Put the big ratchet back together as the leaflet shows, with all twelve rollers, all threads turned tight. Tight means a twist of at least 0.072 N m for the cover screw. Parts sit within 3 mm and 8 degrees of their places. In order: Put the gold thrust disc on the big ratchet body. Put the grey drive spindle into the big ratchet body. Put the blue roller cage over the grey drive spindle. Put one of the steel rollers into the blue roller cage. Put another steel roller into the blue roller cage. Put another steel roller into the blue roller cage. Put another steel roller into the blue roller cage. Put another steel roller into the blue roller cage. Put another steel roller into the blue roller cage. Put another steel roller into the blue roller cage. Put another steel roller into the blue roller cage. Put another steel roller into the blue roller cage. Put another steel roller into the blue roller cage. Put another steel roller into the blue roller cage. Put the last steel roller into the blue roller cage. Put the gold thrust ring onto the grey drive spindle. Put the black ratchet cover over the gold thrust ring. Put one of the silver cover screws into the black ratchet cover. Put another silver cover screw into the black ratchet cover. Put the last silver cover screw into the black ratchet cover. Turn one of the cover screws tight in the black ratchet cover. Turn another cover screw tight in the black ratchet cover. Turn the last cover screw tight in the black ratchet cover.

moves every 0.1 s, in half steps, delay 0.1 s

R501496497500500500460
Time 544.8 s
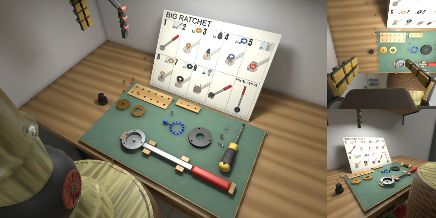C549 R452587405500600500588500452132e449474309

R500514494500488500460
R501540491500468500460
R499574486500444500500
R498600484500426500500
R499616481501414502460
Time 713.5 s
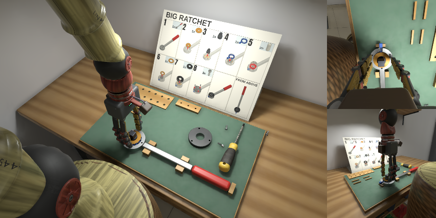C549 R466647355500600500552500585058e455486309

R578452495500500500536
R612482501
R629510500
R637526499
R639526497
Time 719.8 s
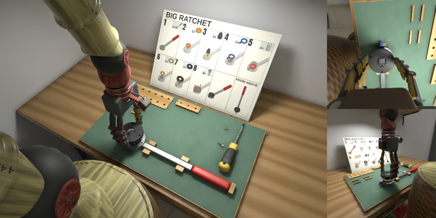C549 R466644355500600500552500586077e454484305

hold
R501496497
hold
hold
R499496498494502490500
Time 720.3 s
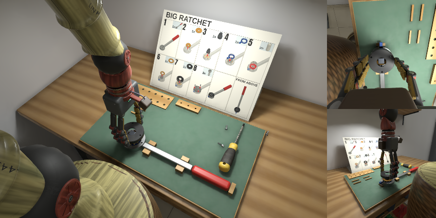C549 R466644355500600500552500586077e454484305

R497496499487502479500
R498500501489502478500
R499504498493500488500
R502504495
R506500493500500500500
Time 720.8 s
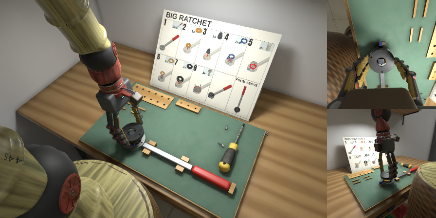C549 R465645355512599492553500585077e451485309

hold
R504496494
hold
R503498497
R501502497505500507500
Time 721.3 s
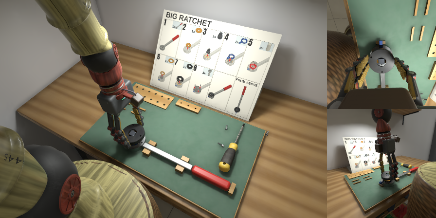C549 R466646354512599493553500585077e452486310

R501504497508500514500
R500506496511500517500
R499506498510500515500
R499508498
R499506498503500503500
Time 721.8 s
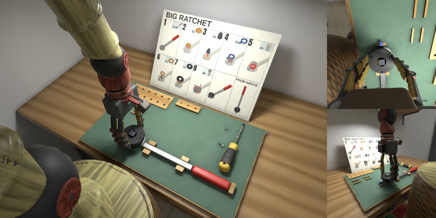C549 R466648354502600499553500585077e454485310

R499504498
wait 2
R501496497
hold
R501496497
hold
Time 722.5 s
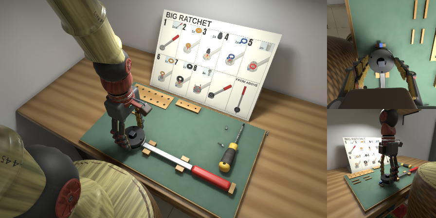C549 R466649355500600500553500585077e455486311

hold
hold
R500494496
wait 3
R501498497
R502500499
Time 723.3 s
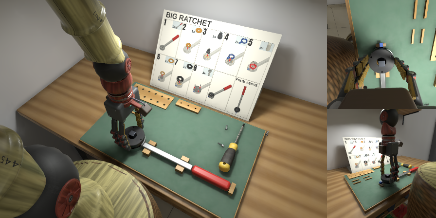C549 R466649354500600500553500585077e455486310

R502502499
R501504497
R501508497
R499510498498500501500
hold
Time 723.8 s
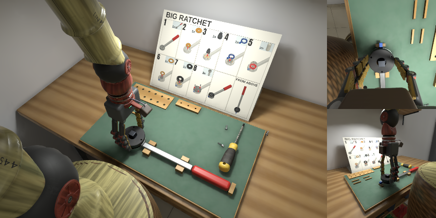C549 R466650355501600501553499585077e455486311

hold
hold
hold
hold
hold
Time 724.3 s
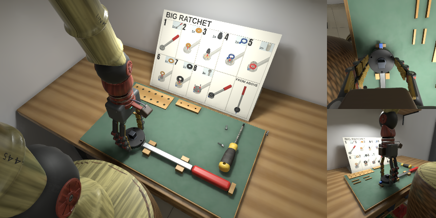C549 R466651355500600500553500585077e456487313

R501498497500500500510
R501498497500500500509
hold
hold
hold
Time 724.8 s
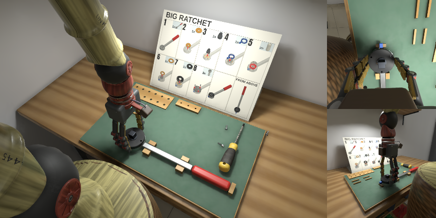C549 R466651354500600499553500585080e456487313

hold
hold
hold
R504470499
R508446499500506500500
R522442500502530499500
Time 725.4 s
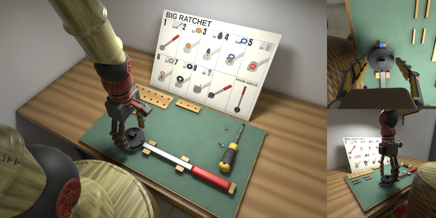C549 R466648355500600500553500585086e455486312

R533462497500558500460
R546480503500580500460
R554492506498590501460
R557500503498592501500
R556500501499592498500
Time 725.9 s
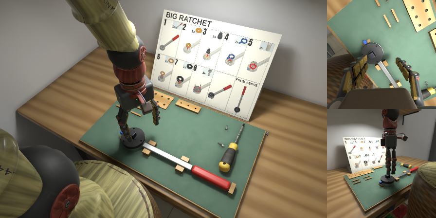C549 R476642356499600500591501542085e457483305

R556500499500592496460
R555498502500592496460
R555500502499590498460
R555500502500590500460
R557500503499592498500
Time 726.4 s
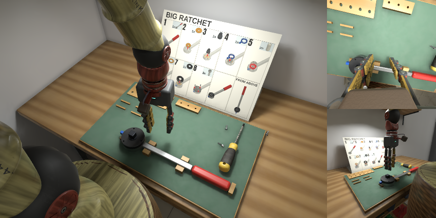C549 R490642357499600500593501464044e463484309

R556500501499592498500
R557500503499592498500
R556500501499592498500
R555498504499592498500
R555498504501592497500
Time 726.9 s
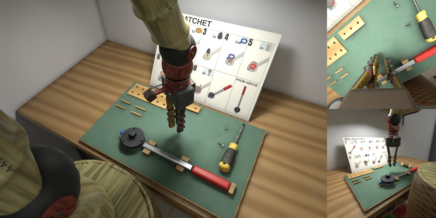C549 R504643358499600500539500408018e470487312

R555500504501592497500
R555500502499592498500
R555500502499592498500
R557500503499594498500
R555500504499594498500
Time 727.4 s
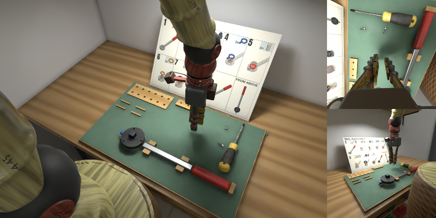C549 R518644359500600500460500408018e477489314

R555500502499592498500
R555498502499592498500
R555500502501592497500
R555500504501592497500
R553502503499592498500
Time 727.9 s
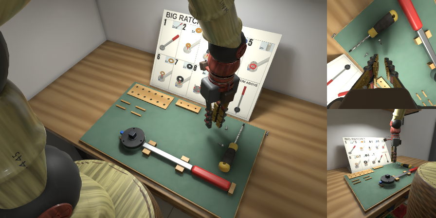C549 R533644361500600500406500465018e485492316

R549504504499592498500
R540510503499586498500
R529524502499556498500
R519534499501526497500
R507528497
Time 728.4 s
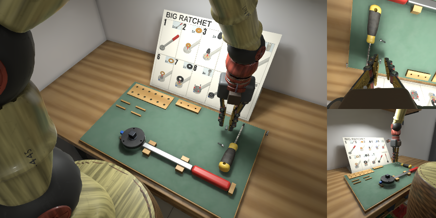C549 R543648362499600499404500529018e493497319

hold
hold
R496496500
hold
hold
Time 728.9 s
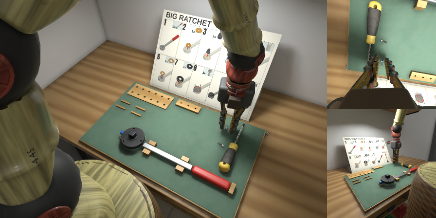C549 R544651361500600500405500530018e495499320

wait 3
R497496499
hold
hold
R498502501501502502500
R498508501501504502500
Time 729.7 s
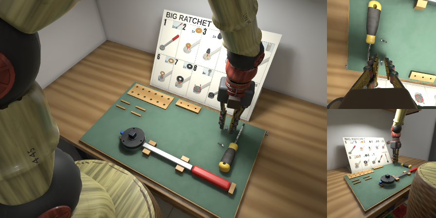C549 R544651362500600500405500530018e495499320

R498514501
R497516499
R497518499
R497516497
R499510498
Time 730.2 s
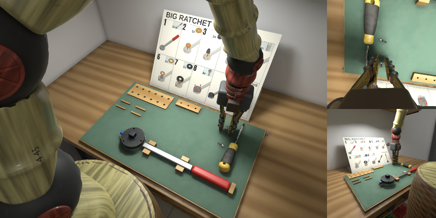C549 R544656362500600500405499532018e497501322

hold
R497500499500500500483
hold
hold
hold
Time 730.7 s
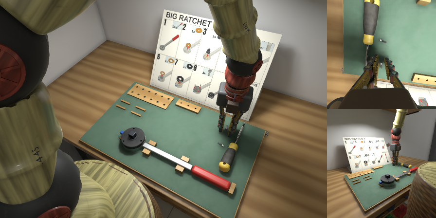C549 R544656362500600500405500532018e497502322

hold
R497500499
hold
hold
hold
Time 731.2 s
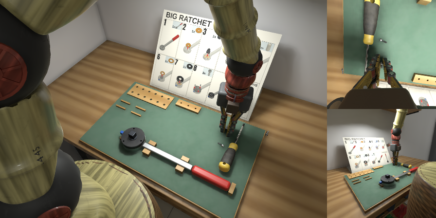C549 R544656362500600500405500532008e498502322

hold
hold
hold
R490476491498500501500
R479454480498502501500
R454448454496508501500
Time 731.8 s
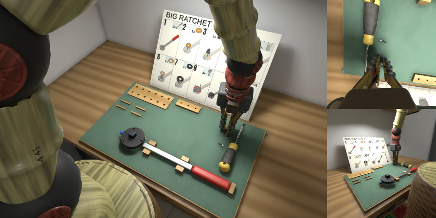C549 R543656361499600500405499532007e497501322

R426460426494512502500
R408472410491514504500
R405474407491514504500
R405478407489514504500
R405478407491514504500
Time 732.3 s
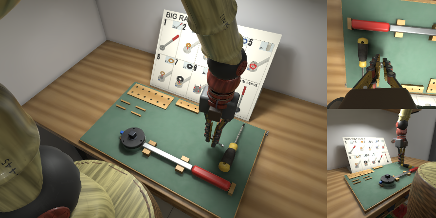C549 R526646344498600496409500541007e483490310

R406478408491514506500
R408482410491512506500
R425496424491510506500
R445512442493508505500
R470532469495506504500
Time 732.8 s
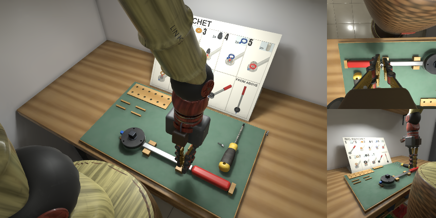C549 R504643323495599490413500550007e469483297

R488546485
R496550495
R499544496
R499526496
hold
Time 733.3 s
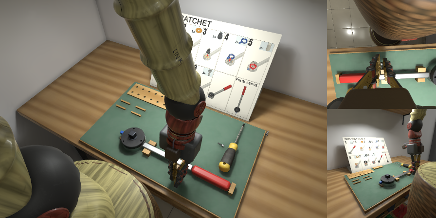C549 R500654319492599488415500552007e476488303

hold
hold
hold
hold
hold
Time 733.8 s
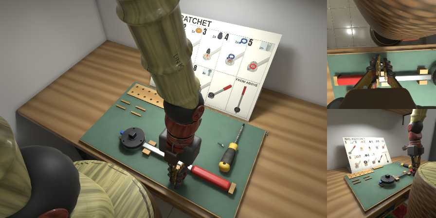C549 R500655318493599488415500552007e476489303

hold
R499498498
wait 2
R505498502
R509500505
R509496505502500499500
R503494501503500497500
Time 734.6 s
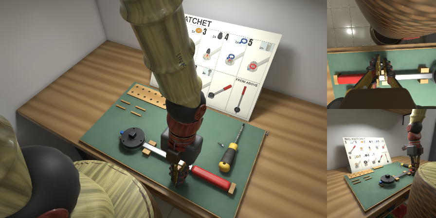C549 R501655319493599488415500552007e477489304

R503488501505500496500
R503488503507500495500
R504486505507500495500
R505486507509500494500
R508484510510500494500
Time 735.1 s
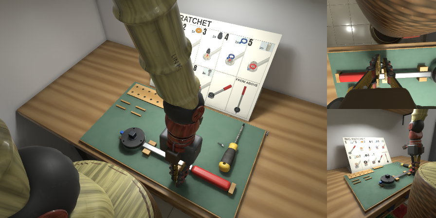C549 R502654319495600491415500553008e475488302

R509486512510500494500
R511488517510498494500
R514492518510498494500
R512496515509500494500
R507498506
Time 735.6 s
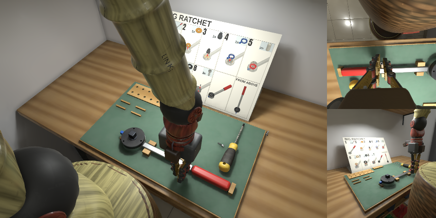C549 R503651322499600498414500552008e472486299

R499498498
R495494493
R493484488
R492472486
R494466490
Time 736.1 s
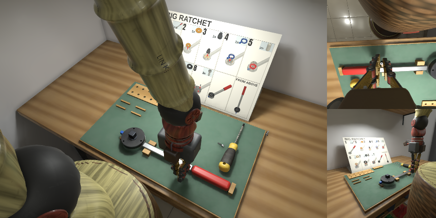C549 R503650321500600500415500552007e470485297

R495470493
R499482496
R499492496
hold
hold
